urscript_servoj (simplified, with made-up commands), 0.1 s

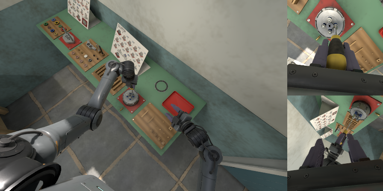R joints -1 6 -12 101 -52 -34 -33, 467 6 1133, 45 72 -54, -79 4 -61, 52. L joints 24 8 13 65 -70 -88 -105, 521 318 1034, 1 1 -100, 35 -94 -1, 31. Torso joints 728. Base. Head 31 67. Camera 210 30 1837, 34 20 -92, 52 -86 0
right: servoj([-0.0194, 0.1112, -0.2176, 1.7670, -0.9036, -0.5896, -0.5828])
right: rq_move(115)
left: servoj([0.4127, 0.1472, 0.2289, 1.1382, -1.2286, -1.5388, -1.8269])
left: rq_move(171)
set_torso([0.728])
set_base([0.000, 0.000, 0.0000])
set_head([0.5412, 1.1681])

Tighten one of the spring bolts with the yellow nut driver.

left: servoj([0.4056, 0.1434, 0.2319, 1.1560, -1.2264, -1.5446, -1.8123])
left: rq_move(255)
set_base([0.000, 0.000, -0.0001])
set_head([0.5389, 1.1683])
